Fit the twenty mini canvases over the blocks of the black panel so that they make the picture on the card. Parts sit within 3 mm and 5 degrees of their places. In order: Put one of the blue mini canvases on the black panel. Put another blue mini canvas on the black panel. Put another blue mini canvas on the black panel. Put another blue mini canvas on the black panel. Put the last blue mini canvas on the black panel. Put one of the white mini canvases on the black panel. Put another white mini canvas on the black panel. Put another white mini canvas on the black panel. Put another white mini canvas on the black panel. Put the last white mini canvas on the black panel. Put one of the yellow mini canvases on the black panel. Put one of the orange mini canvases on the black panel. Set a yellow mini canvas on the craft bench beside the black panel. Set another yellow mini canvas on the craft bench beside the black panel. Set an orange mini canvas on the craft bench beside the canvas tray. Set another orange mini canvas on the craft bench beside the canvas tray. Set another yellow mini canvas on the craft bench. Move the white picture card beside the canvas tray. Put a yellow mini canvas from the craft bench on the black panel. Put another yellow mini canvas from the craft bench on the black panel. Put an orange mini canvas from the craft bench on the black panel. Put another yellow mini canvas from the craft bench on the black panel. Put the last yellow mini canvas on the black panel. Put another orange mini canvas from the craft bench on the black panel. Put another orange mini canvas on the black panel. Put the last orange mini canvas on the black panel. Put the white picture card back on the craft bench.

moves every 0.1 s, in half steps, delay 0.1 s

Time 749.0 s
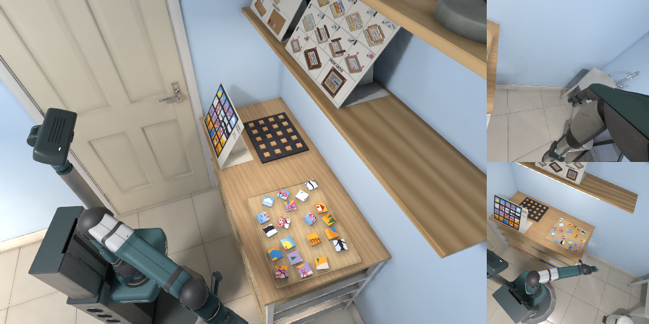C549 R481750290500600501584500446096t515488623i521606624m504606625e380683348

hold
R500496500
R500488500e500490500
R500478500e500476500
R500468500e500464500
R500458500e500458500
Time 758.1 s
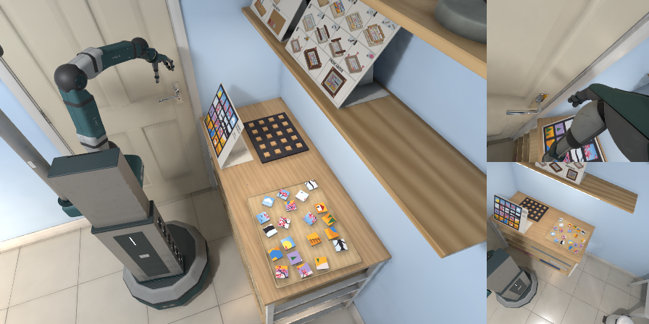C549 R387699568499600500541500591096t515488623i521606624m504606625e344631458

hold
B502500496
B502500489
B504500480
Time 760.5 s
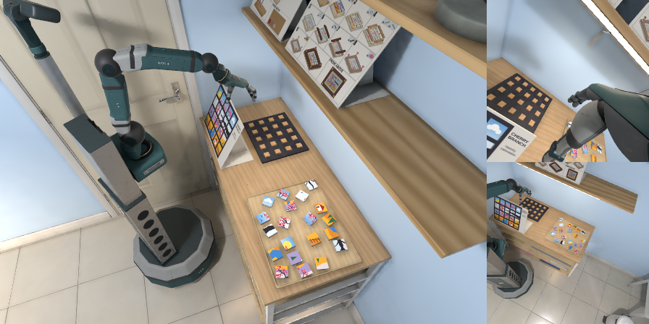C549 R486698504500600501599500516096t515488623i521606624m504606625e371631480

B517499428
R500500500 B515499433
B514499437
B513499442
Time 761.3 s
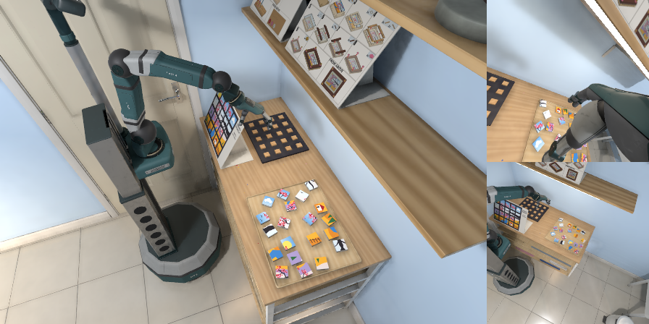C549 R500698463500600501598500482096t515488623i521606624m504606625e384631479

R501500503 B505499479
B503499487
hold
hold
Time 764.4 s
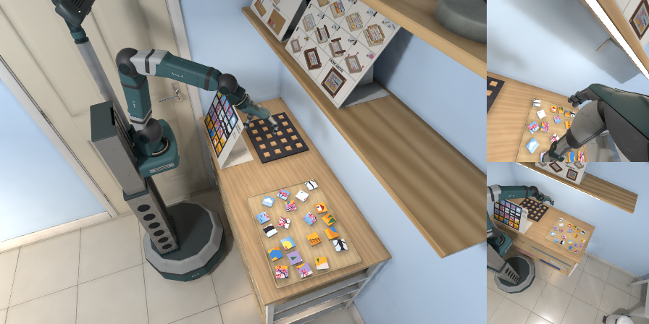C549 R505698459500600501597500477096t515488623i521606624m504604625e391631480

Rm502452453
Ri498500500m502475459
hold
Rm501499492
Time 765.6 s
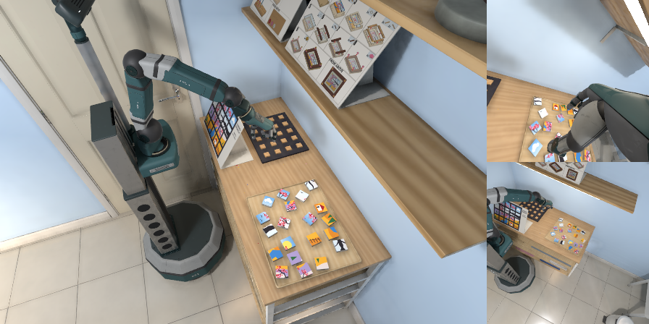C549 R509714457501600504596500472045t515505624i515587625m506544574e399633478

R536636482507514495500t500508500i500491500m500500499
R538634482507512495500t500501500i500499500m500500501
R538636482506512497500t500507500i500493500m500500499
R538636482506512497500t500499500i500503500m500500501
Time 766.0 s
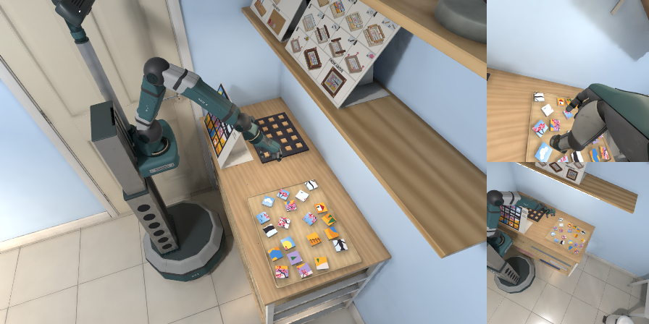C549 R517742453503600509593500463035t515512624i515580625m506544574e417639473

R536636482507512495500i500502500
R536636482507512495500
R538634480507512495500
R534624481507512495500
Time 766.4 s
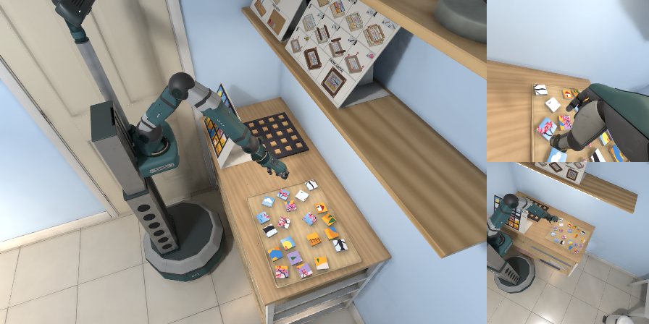C549 R525770450506599514590501456036t515511624i515582625m506543575e437653467

R528602485505510494500
R519572490502506496500
R511538495502504496500
R504514498500502498500
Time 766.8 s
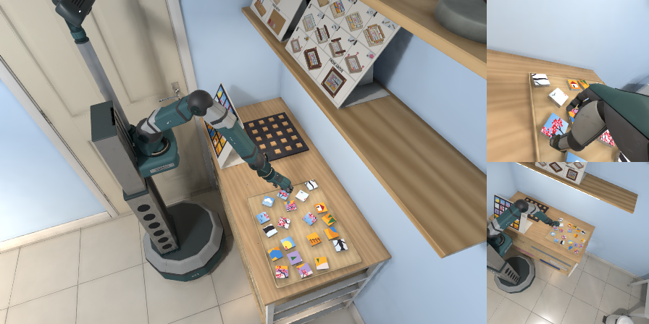C549 R531791447509598517587501450037t515511624i515582625m506544575e449668463

hold
hold
R500514500
R500528500
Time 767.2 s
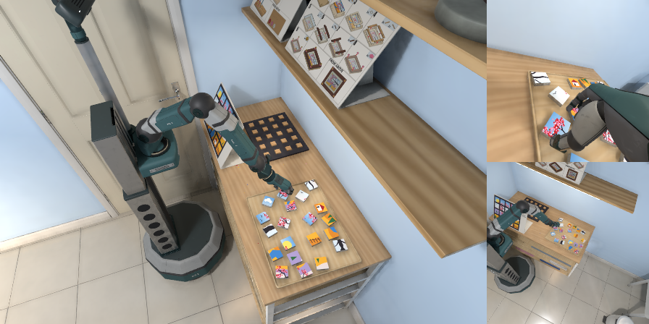C549 R532793447510598517586500449037t515511624i515582625m506543575e450670463

R500538500
R502534500
R500522500
hold
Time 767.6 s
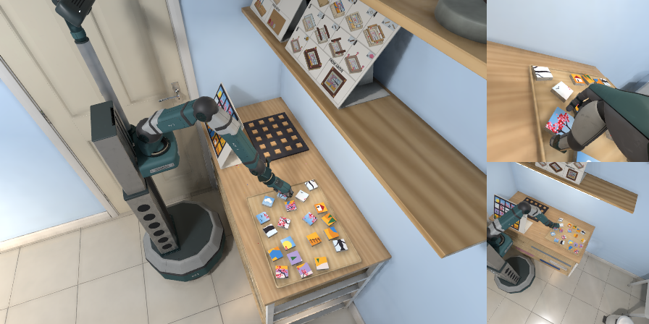C549 R532799447510598517586500449037t515511624i515582625m506543575e453675462

hold
hold
Rt500505500i500495500
hold
Rt500505500i500495500
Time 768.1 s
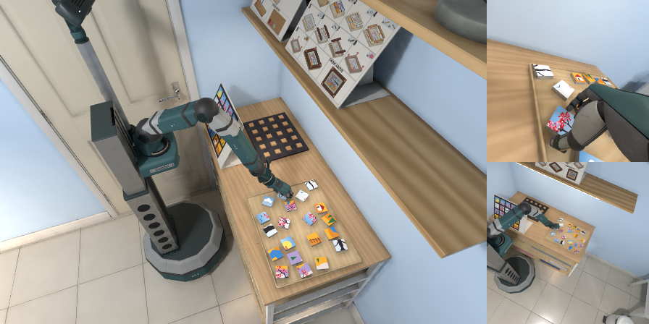C549 R532800447510598517586500449036t515512624i515582625m506543575e453675462

Rt500504500i500495500
Rt499500500i500499500m500500499
Rt500504500i500495500m500500498
R500496500m500500497
R500480500t501506499i501494499m500500497
R500462500t501507499i501494499m500500497
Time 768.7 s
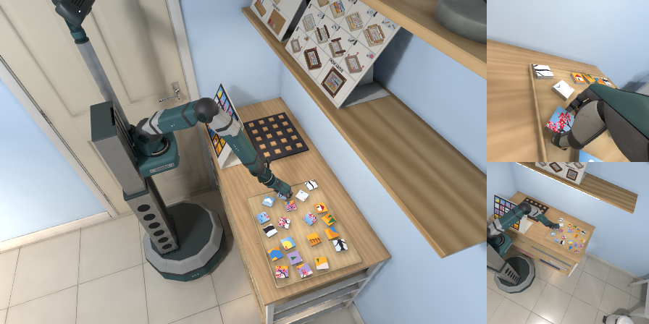C549 R532800447510598517586500449030t515515625i515577626m506544573e453675462

R497450506500498500500m500500497
R494452519500496500500m500500497
R487468551500492500500m500500497
R478488582500486500500
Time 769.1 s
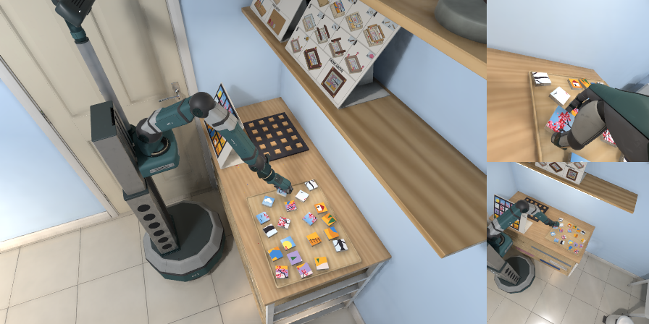C549 R531791449510598517587500450029t515516624i515577625m506544569e450669464

R469504605500482500500
R467514611500480500500
R473536588502486500500
R482554556504494500500
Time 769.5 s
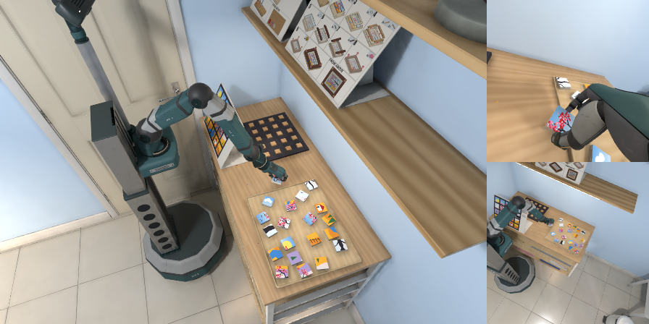C549 R525791467508598518592499461029t515516624i515577625m506544567e448665472

R491554527513510495500
R495540510523528488500
R494522499532542481500
R492510495539548474500
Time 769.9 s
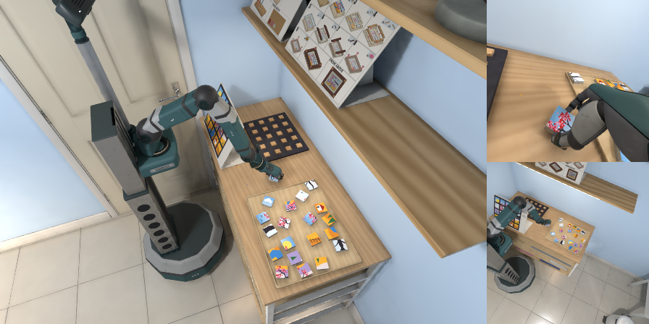C549 R523801475513596526589500455029t516516624i515577625m506544567e453671475

R492504495541546468500
R490506497540540466500
R492508497533532467500
R494508497527524471500
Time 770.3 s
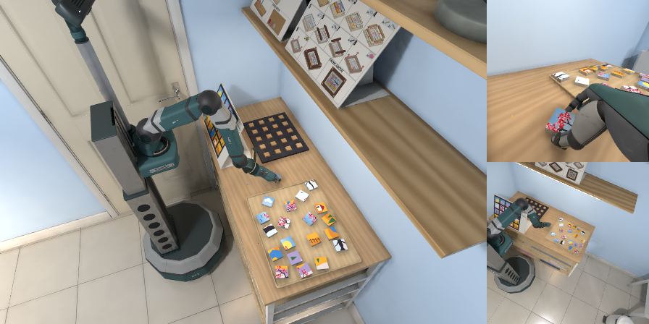C549 R522801475542580542571500430029t516516624i515577625m506544567e456676473

R496504498518514478500
R498502500509508489500
hold
R500502500500500498500
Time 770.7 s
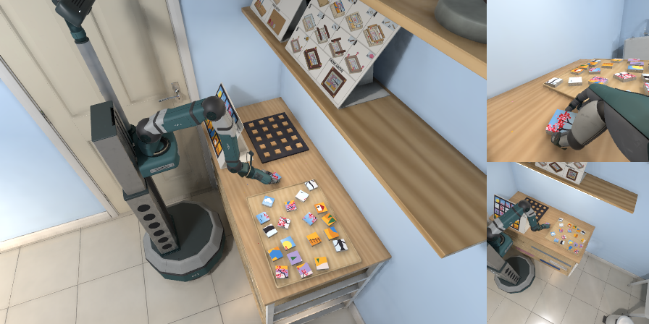C549 R522802475559566547562500422029t516516624i515577625m506544567e459682473

hold
hold
Rt500504500i500495500m500500499
Rt500501500i500498500
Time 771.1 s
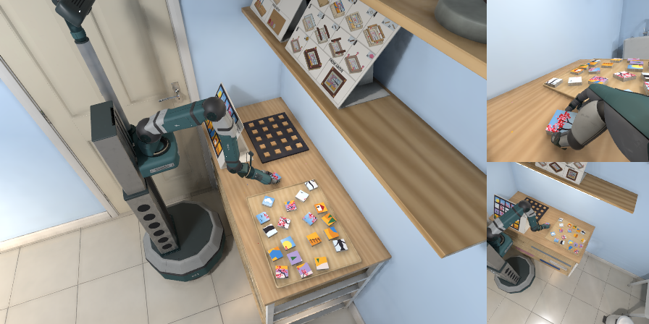C549 R522802475559566547562500422029t516516624i515577625m506544567e459683473

Rt500499500i500501500m500500501
Rt500497500i500503500m500500501
Rt500496500i500505500
Rt500496500
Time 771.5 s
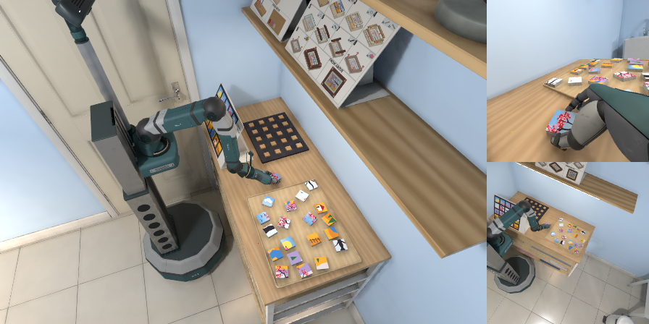C549 R522802475559566547562500422032t515514624i515579625m506544568e459683473

Rm500500502
Rt500499500m500500504
R500498500i500501500m500500505
R500488500m500500504
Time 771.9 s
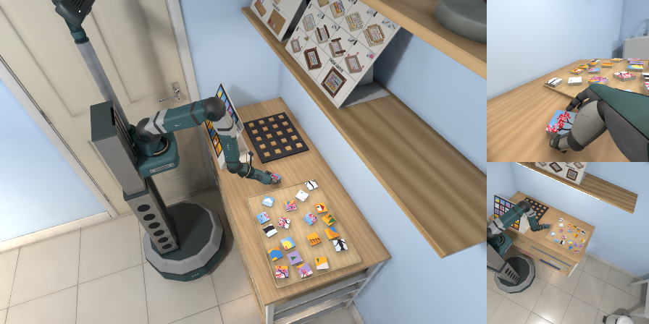C549 R522802475559566547562500422037t515511624i515582626m506543570e459683473

R500476500m500500503
R500470500498498504500
R502470500493496507500
R504480502484488518500
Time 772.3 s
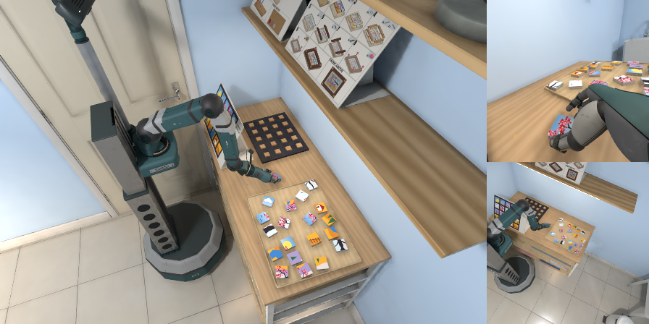C549 R522797475558567546563500422037t515511624i515583626m506543574e457679473

R506488503475480528500
R508492503466470535500
R510494503460460536500
R510494505456452534500
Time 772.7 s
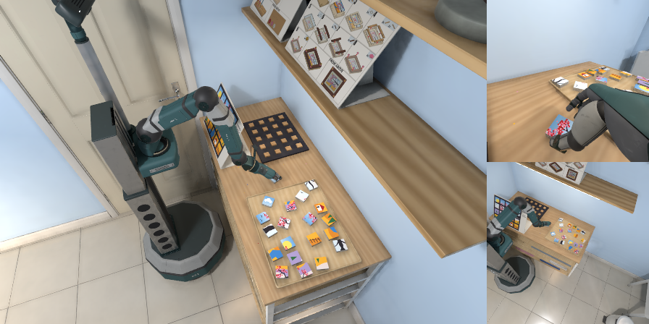C549 R523796475536585539575499434037t515511624i515583626m506543574e453671474

R507494507455444530500
R507496509451436525500
R507496509448430519500
R505498509447426511500
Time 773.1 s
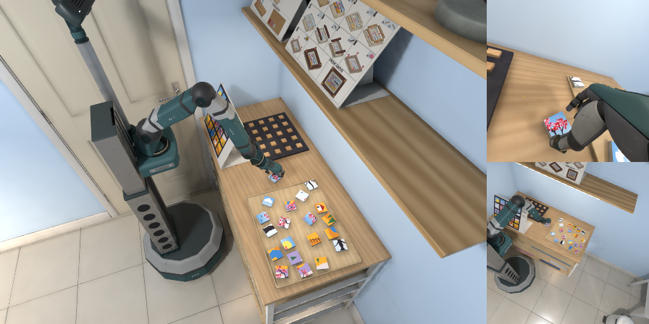C549 R523796475506599516595499470037t515511624i515583626m506543574e450667475

R501498510445424504500
R497500512446424497500
R495502512445428490500
R493504509447434485500
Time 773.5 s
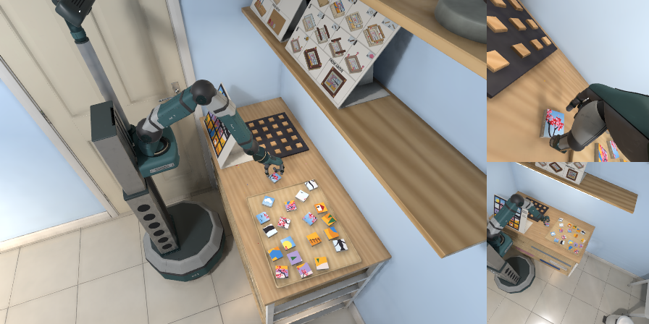C549 R523795476506598479597499523037t515511624i515583626m506543574e450666478

R493504509450442479500
R493504505458456478500
R494506503468468479500
R496512504479480486500
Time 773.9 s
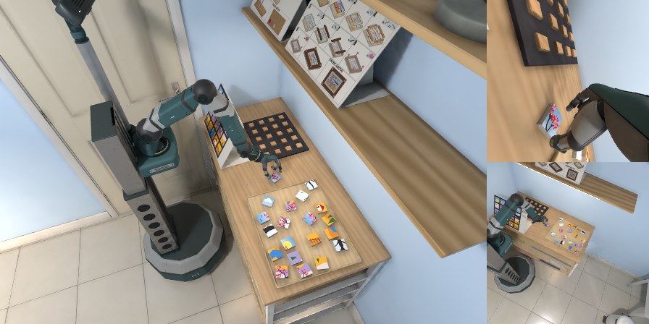C549 R523796476531584455582500557037t515511624i515583626m506543574e451667481

R498518502
R500524500496498498500
R500528500
R500522500500500500500
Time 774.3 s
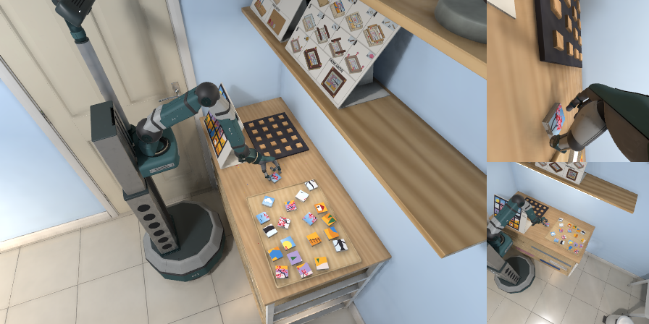C549 R523799476539579452578500563037t515511624i515583626m506543574e454671481

R500512500
hold
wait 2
Rt500505500i500495500
hold
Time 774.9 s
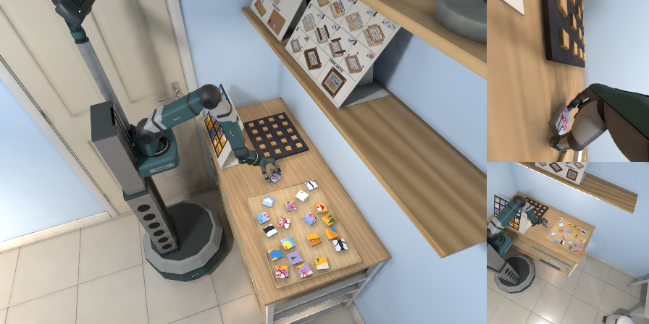C549 R523802476538579452578500563037t515511624i515583626m506543574e455674481

hold
Rt500504500i500495500
Ri500495500
Rt500501500i500498500
Rt500505499i500495499m500500498
Rm500500497
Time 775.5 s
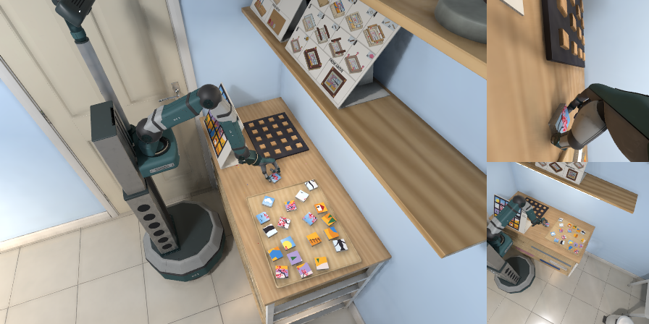C549 R523802476538579452578500563031t515515625i515577626m506543574e455674481

R502498502504502502500t500506499i500494499m500500497
R504498504508506505500m500500497
R507496507517514512500m500500497
R513496513528526519500m500500497
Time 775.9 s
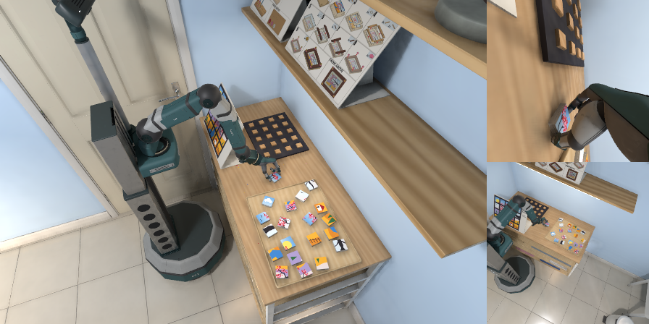C549 R523802477535581454580500560030t515515624i515576625m506544570e455673481

R516496516538536522500
R518496518544546523500m500501498
R518496518546552519500
R516496518549558515500
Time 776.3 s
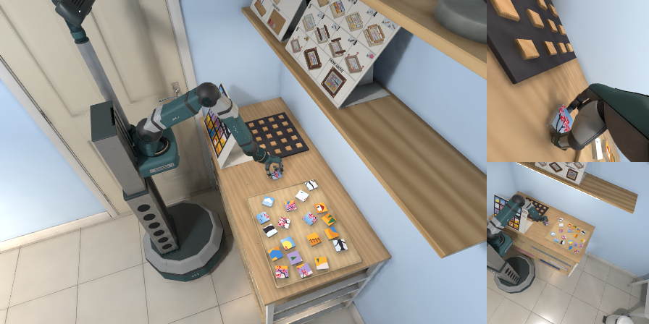C549 R525801481511595472593499536030t515516624i514576625m506544567e454672482

R513500515549562509500
R513500515550564503500
R511500513542556500500
R505502509530540497500
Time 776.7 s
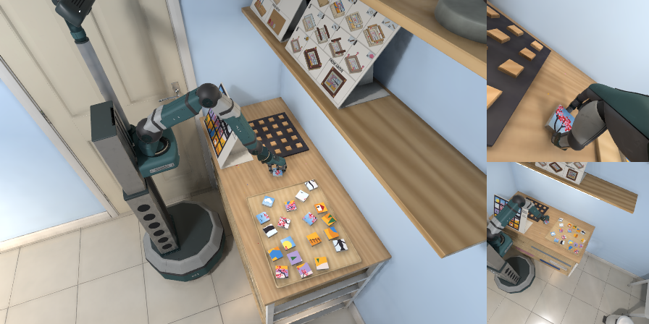C549 R528801485501600505600500493030t515516624i514576625m506545567e454672481

R502494504519524496500
R500478502
R502456502
R502442504
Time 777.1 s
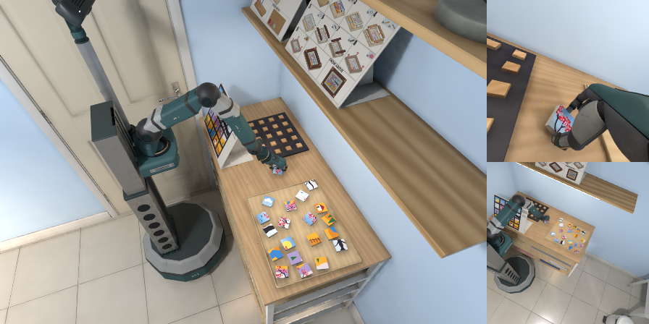C549 R528799486504599516598500478030t515516624i514576625m506545567e454672481

R510446521500494502500
R523470549498486504500
R542490581494478503500
R553500610492470503500
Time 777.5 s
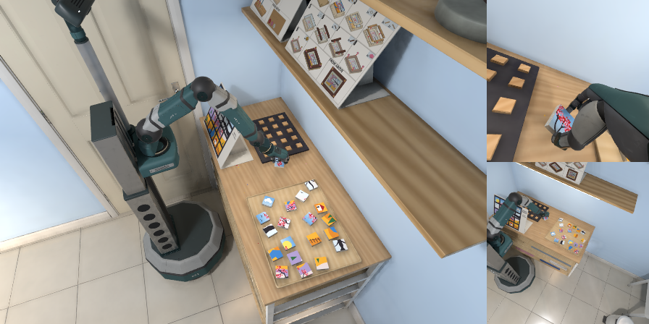C549 R532790493502599514599501484029t515516624i514576625m506545567e450666483

R560498627492466503500
R561500633492466503500
R561500633490466503500
R561500633490466501500
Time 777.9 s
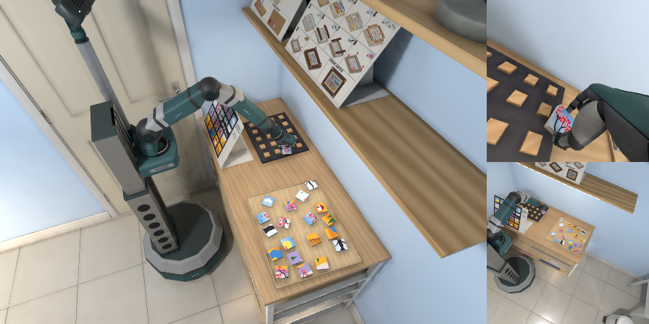C549 R544790518496600508600503508029t515516624i515576625m506545567e454674494

R558504626492470499500
R551514614492474499500
R538520584494480499500
R521520550496488498500t499506500i501495500m500500499
